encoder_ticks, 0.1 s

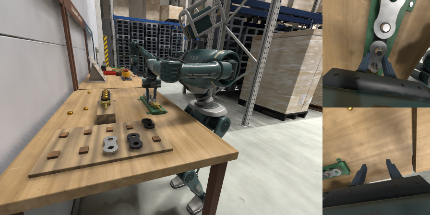R joints 131 96 -104 117 -81 115 34, 301 -451 164, 1 1 -100, -19 -98 -1, 55. L joints 89 1 -89 104 -90 91 5, 312 -82 48, -1 -1 -100, -99 14 1, 34. Torso joints 329. Base. Camera 674 740 307, -44 -83 -33, -89 46 4
3538,3143,860,3374,1124,3353,2436,55,3063,2064,1036,3234,1022,3081,2101,34,329,0,0,2048

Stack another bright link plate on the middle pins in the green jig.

3538,3143,859,3373,1124,3352,2436,55,3061,2064,1034,3233,1021,3079,2099,0,329,0,0,2048
